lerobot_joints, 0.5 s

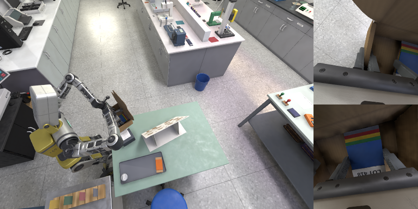R joints 109 39 -109 118 -96 75 83, 429 -132 153, 27 -2 -96, -6 -100 0, 85. L joints 113 15 -114 111 -104 66 97, 450 6 158, 47 -4 -88, -6 -100 2, 9. Torso joints 367. Base. Camera 291 -779 1241, 38 41 -83, 72 -69 -1
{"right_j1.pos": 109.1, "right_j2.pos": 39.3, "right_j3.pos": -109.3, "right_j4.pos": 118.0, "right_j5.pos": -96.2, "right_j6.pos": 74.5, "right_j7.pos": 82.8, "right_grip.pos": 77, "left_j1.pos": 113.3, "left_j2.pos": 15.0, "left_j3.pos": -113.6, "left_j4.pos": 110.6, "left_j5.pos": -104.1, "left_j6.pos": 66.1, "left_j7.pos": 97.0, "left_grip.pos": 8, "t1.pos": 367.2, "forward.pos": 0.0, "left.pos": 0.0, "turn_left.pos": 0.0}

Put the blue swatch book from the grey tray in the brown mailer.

{"right_j1.pos": 107.1, "right_j2.pos": 39.2, "right_j3.pos": -110.4, "right_j4.pos": 118.2, "right_j5.pos": -98.9, "right_j6.pos": 73.1, "right_j7.pos": 83.9, "right_grip.pos": 72, "left_j1.pos": 113.4, "left_j2.pos": 15.1, "left_j3.pos": -113.6, "left_j4.pos": 110.7, "left_j5.pos": -104.2, "left_j6.pos": 66.0, "left_j7.pos": 97.2, "left_grip.pos": 0, "t1.pos": 367.3, "forward.pos": 0.0, "left.pos": 0.0, "turn_left.pos": 0.0}
